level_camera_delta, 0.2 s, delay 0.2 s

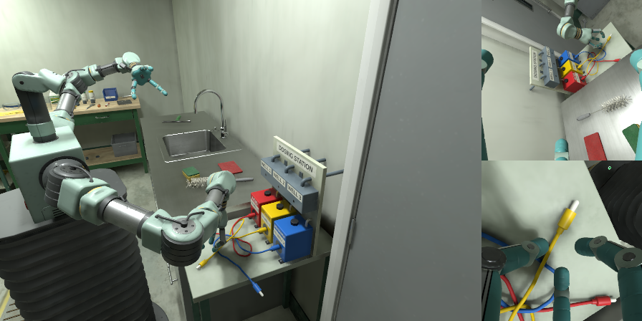R -124 661 727, -22 97 -13, -77 -9 64, 32, tips 0 -24 147, 21 12 147, -21 12 147. L -402 188 1199, 57 38 -73, -81 43 -40, 142, tips 0 82 147, 71 -41 147, -71 -41 147. Base. Camera 1580, -1 42 91, 100 2 0

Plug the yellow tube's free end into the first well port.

R499509500500502500501t500500500i501500500m500500500 L500500500 B500500500
